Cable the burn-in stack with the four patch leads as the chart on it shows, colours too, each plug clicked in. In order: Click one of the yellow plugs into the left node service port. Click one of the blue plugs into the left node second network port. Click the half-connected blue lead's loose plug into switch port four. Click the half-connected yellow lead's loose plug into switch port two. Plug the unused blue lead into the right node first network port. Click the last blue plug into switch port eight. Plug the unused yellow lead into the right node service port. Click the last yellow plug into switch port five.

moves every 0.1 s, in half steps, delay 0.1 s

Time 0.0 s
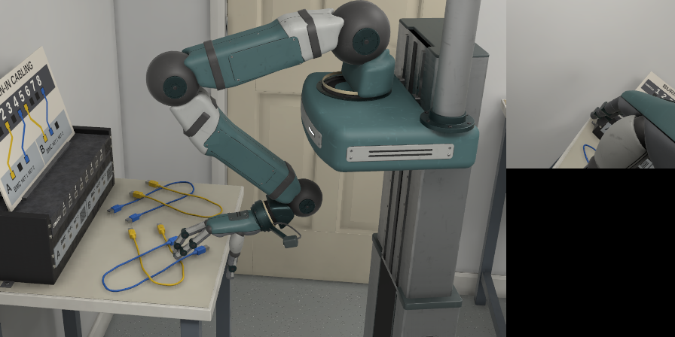C526 R479712569454588490412453492096t515488623i521606624m504606625e466616571

hold
Rm500498500
Ri498500500m500481499
Ri496500500m500456485
Ri495500500m501444462
Ri496500500m502456455
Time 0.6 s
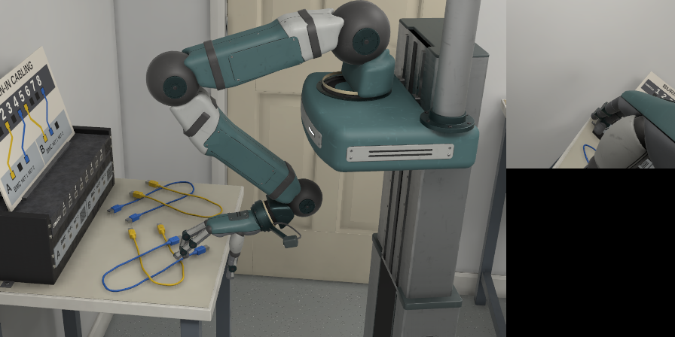C526 R479712569454588490412453492087t515488623i519605624m504575619e466616571

Rm502479467
Rm501495485
Rm501498493
Rt500501501i499498501m500500495
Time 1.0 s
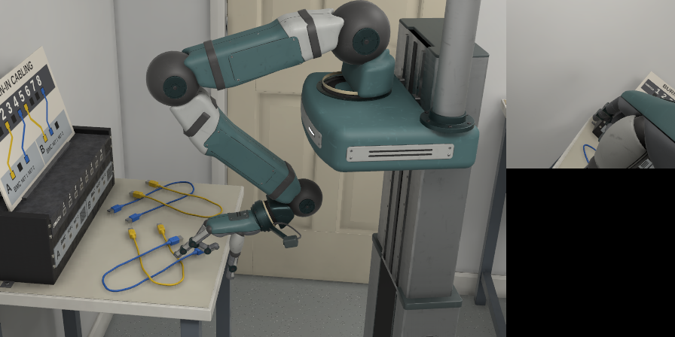C526 R479712569454588490412453492072t515488623i516605624m506544579e466616571

R475500523506506501500t500511501i500483501
R436498557514518499500t500512501i500487501
R414494585519522498500t500513501i500488500
R414488600519524498500t500509501i500489500
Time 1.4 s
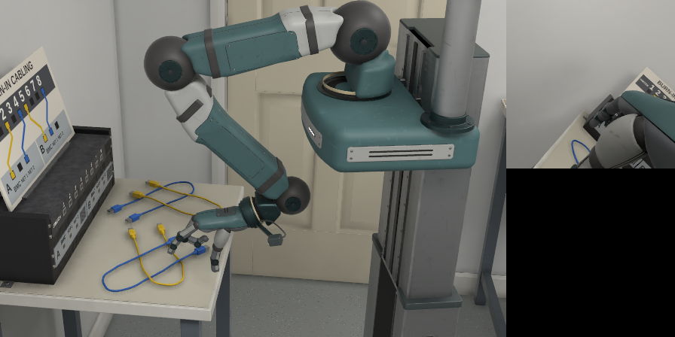C526 R470712577454589500412454496056t515496624i516591625m506544574e464611578

R426484606517524496500i500487500
R435480611519522495500t500503498i500487500
R445476616518520493500t500507499i500488500
R453472620516520495500t500510500i500488500
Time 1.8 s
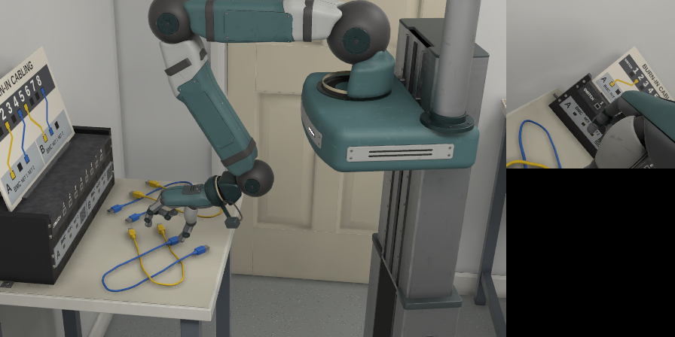C526 R454708601458589519410456504041t515505625i515578625m506544574e465595598

R463468623515520493500t500511500i500489500
R472466625514520492500t500511500i500495500
R483464626514520492500t500510500i500496500
R493462626514518492500t500510500
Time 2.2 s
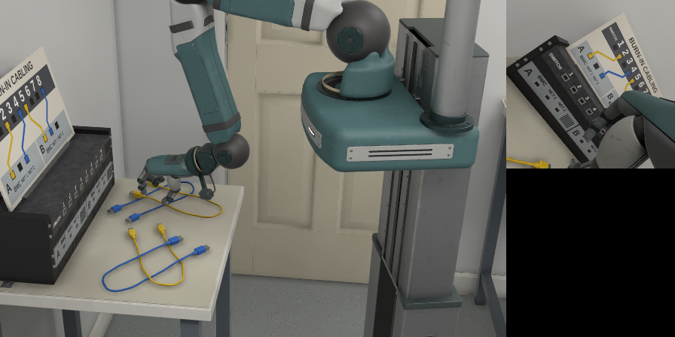C526 R446701628467588535409460514023t515517625i516567626m506543574e471581615

R505458624514518492500t500501500
R512456624512518490500t500510498i501488497m500500498
R519454623512518490500t500505500i499500500m500501500
R527452620510516490500t501510498i501492498m500500499
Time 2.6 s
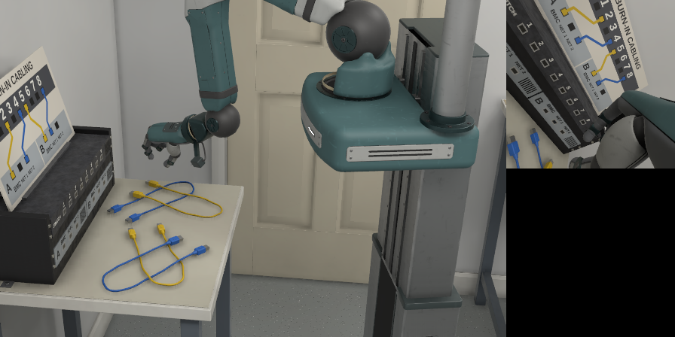C526 R447692655478586547409465522012t515525624i516560624m506543573e482569628

R536450618510516490500t501517495i502488495m500500497
R543448614510516490500t499500501i499504501m500500501
R552446609510516490500t499496502
R558446607508516488500t499491503m500500502
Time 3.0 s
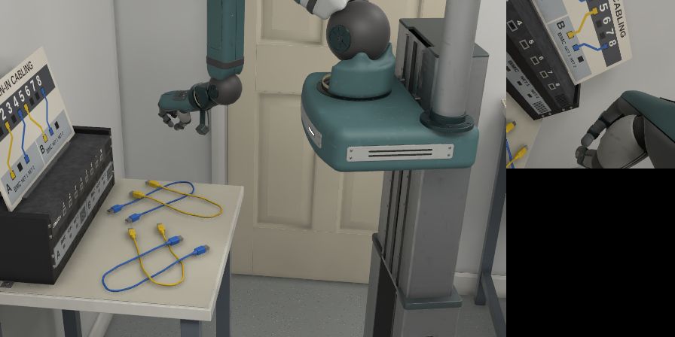C526 R453683677489584554410469530000t516537622i517553622m506544572e494558636

R564444602507516489500m500500501
R569442599507516489500i500502500
R577442592506516488500
R582442586506514488500
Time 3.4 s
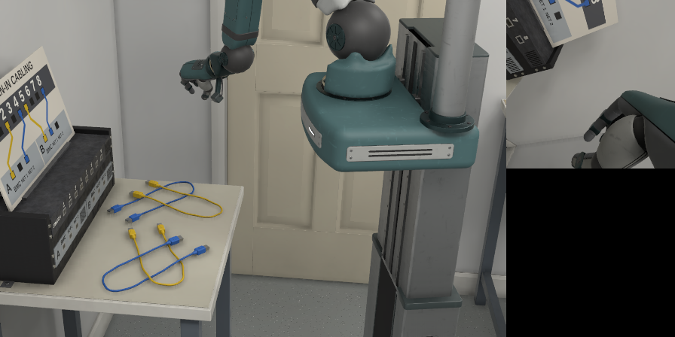C526 R469669702504581559412476540011t515529624i515565626m506544575e507548640

R588440581506514488500
R590440577504514489500
R595438570504514489500
R600436563503514487500
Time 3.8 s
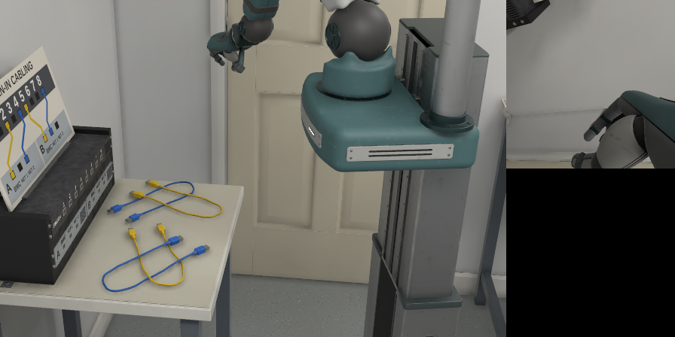C526 R488656720518577561415482549011t515529625i515565625m506544575e520540640

R602436557503514487500
R605436551503514487500
R608436544503514487500
R610434537501514489500
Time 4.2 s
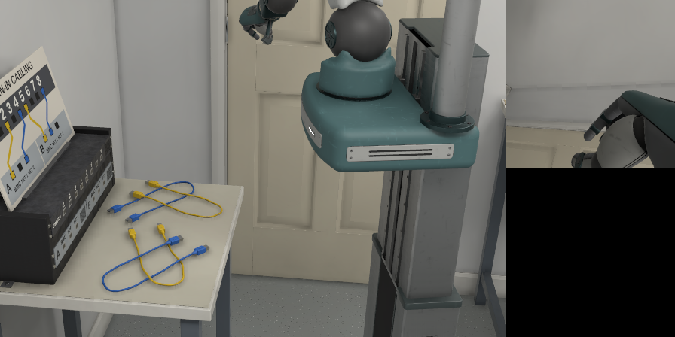C526 R510641732531574560419488557011t515529625i515565625m506544575e532533637

R612434531501514489500
R613434525501514489500
R609436518500512487500
R604438511498512488500
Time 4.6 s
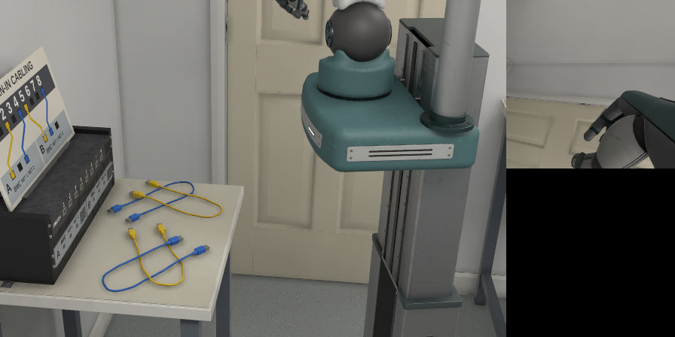C526 R533627738543570556424494565011t515529625i515565625m506544575e541526631

R595444506500512490500
R582452503501510492500
R557470503501506494500
R527488501
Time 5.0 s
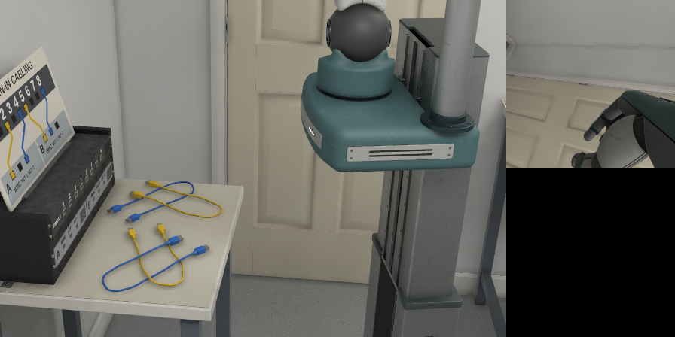C526 R551616739551568553429499570011t515529625i515565625m506544575e548522625

hold
hold
R502500499500500500500
hold
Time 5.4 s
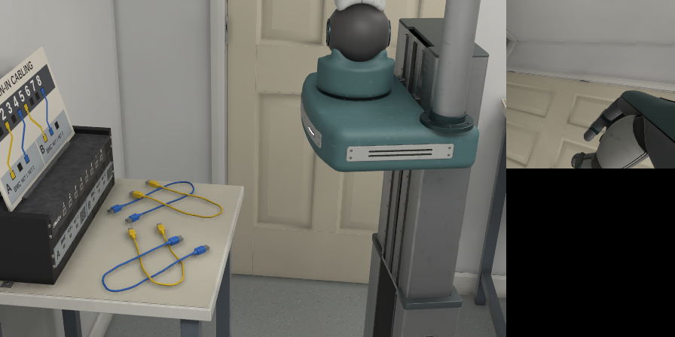C526 R554615739553567552430500571011t515529625i515565625m506544575e548522624

B499500501
B495500508
B489500520
R501500502 B481499534
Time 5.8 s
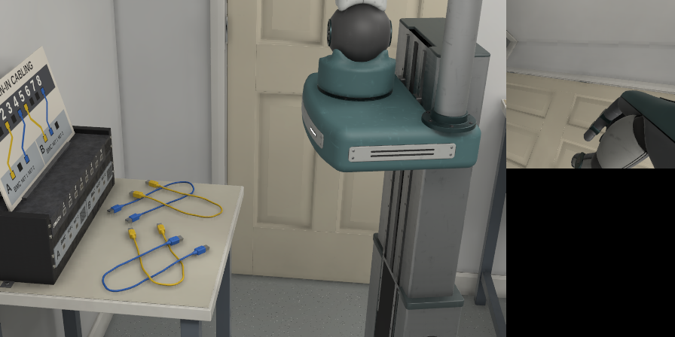C526 R553615739552567553429500570011t515529625i515565625m506544575e549522624

B473499546
B467498556
R502500499 B463498564
B459497569
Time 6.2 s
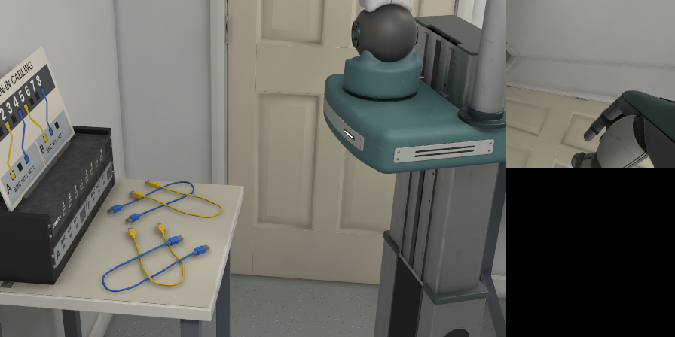C526 R544615738545567559420500560011t515529625i515565625m506544575e555522624

R497500500 B457497572
B457497574
B458497571
B460497567
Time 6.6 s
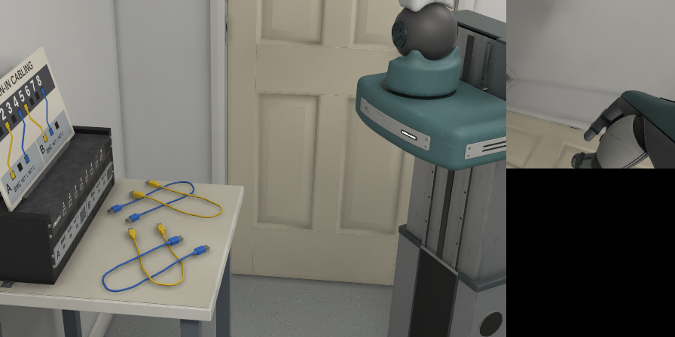C526 R527615733529567569408500539011t515529625i515565625m506544575e564522625

B465498559
B470498551
B476499540
R497500500 B483499528
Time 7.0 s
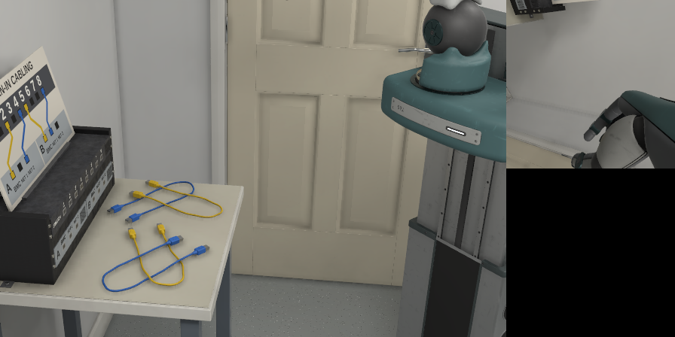C526 R516615727516567572402500522011t515529625i515565625m506544575e572522627

B491499515
R500500500 B499500509
B507500514
B515500529
